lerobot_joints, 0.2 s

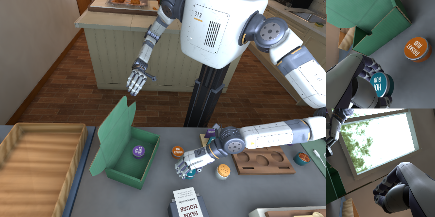R joints -27 42 -16 124 -7 16 1, 407 -137 184, 85 33 -41, 8 68 73, 0, tips 14 39 123, 21 48 125, 4 50 125, -12 51 122, -28 53 109. L joints 30 66 -65 113 39 -32 6, 460 254 51, 18 11 -98, -66 75 -4, 48, tips 15 -16 124, 21 -79 125, 3 -80 125, -12 -74 121, -28 -75 109. Torso joints 837. Base. Camera 790 342 696, -56 -44 -70, -67 73 8
{"right_j1.pos": -26.6, "right_j2.pos": 42.4, "right_j3.pos": -16.1, "right_j4.pos": 124.4, "right_j5.pos": -7.3, "right_j6.pos": 16.3, "right_j7.pos": 0.8, "right_grip.pos": 0, "right_thumb_x.pos": 13.7, "right_thumb_y.pos": 39.0, "right_thumb_z.pos": 123.2, "right_index_x.pos": 21.4, "right_index_y.pos": 48.0, "right_index_z.pos": 124.8, "right_middle_x.pos": 4.0, "right_middle_y.pos": 49.6, "right_middle_z.pos": 125.2, "right_ring_x.pos": -12.3, "right_ring_y.pos": 50.6, "right_ring_z.pos": 121.8, "right_little_x.pos": -27.7, "right_little_y.pos": 52.9, "right_little_z.pos": 109.2, "left_j1.pos": 29.8, "left_j2.pos": 66.2, "left_j3.pos": -65.2, "left_j4.pos": 113.1, "left_j5.pos": 39.4, "left_j6.pos": -31.8, "left_j7.pos": 6.0, "left_grip.pos": 50, "left_thumb_x.pos": 15.4, "left_thumb_y.pos": -16.5, "left_thumb_z.pos": 124.1, "left_index_x.pos": 21.5, "left_index_y.pos": -78.9, "left_index_z.pos": 125.3, "left_middle_x.pos": 3.3, "left_middle_y.pos": -79.9, "left_middle_z.pos": 125.2, "left_ring_x.pos": -12.4, "left_ring_y.pos": -73.6, "left_ring_z.pos": 121.4, "left_little_x.pos": -27.7, "left_little_y.pos": -75.2, "left_little_z.pos": 109.0, "t1.pos": 837.4, "forward.pos": 0.0, "left.pos": 0.0, "turn_left.pos": 0.0}

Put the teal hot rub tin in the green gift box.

{"right_j1.pos": -25.4, "right_j2.pos": 42.5, "right_j3.pos": -17.5, "right_j4.pos": 123.4, "right_j5.pos": -4.6, "right_j6.pos": 17.1, "right_j7.pos": 4.1, "right_grip.pos": 0, "right_thumb_x.pos": 14.7, "right_thumb_y.pos": 42.9, "right_thumb_z.pos": 122.2, "right_index_x.pos": 22.1, "right_index_y.pos": 50.0, "right_index_z.pos": 124.8, "right_middle_x.pos": 4.1, "right_middle_y.pos": 49.5, "right_middle_z.pos": 125.2, "right_ring_x.pos": -12.3, "right_ring_y.pos": 50.5, "right_ring_z.pos": 121.8, "right_little_x.pos": -27.6, "right_little_y.pos": 52.4, "right_little_z.pos": 109.2, "left_j1.pos": 36.9, "left_j2.pos": 61.7, "left_j3.pos": -65.2, "left_j4.pos": 114.0, "left_j5.pos": 45.1, "left_j6.pos": -39.5, "left_j7.pos": 2.1, "left_grip.pos": 34, "left_thumb_x.pos": 16.1, "left_thumb_y.pos": -32.3, "left_thumb_z.pos": 121.4, "left_index_x.pos": 20.2, "left_index_y.pos": -68.3, "left_index_z.pos": 123.5, "left_middle_x.pos": 3.8, "left_middle_y.pos": -74.0, "left_middle_z.pos": 124.2, "left_ring_x.pos": -12.4, "left_ring_y.pos": -73.4, "left_ring_z.pos": 121.4, "left_little_x.pos": -27.6, "left_little_y.pos": -75.1, "left_little_z.pos": 109.0, "t1.pos": 837.4, "forward.pos": -0.1, "left.pos": 0.1, "turn_left.pos": 0.0}
